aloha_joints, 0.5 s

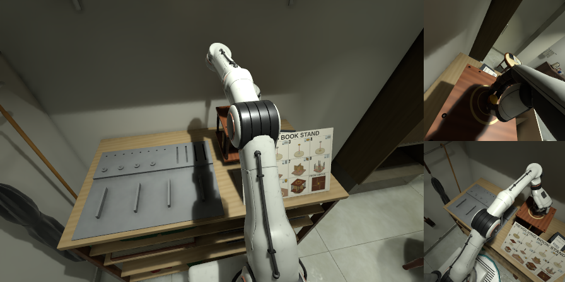R joints 2 40 54 -74 114 64, 726 -160 1082, 1 -1 -100, -22 -98 0, 21, tips 22 46 176, 34 88 178, 9 88 178, -14 60 79, -31 60 72. Torso joints 495. Base. Camera 25 140 1568, 72 -14 -68, -19 -98 0
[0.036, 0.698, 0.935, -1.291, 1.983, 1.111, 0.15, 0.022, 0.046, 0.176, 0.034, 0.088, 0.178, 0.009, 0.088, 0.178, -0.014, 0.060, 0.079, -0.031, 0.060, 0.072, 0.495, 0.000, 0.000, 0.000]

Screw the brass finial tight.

[0.040, 0.858, 0.668, -1.479, 2.325, 1.001, 0.19, 0.021, 0.043, 0.177, 0.035, 0.091, 0.178, 0.009, 0.092, 0.178, -0.015, 0.061, 0.079, -0.031, 0.060, 0.072, 0.495, 0.000, 0.000, 0.000]
